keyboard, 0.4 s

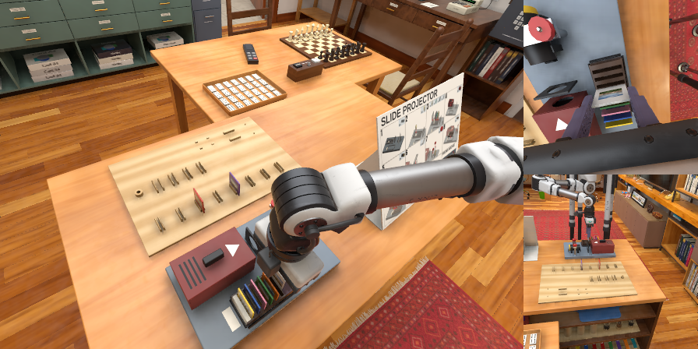R 72 471 181, 1 100 0, 58 0 -81, 49. Base. Camera 578, 7 75 66, 100 -9 0

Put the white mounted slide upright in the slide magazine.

> f6 x5
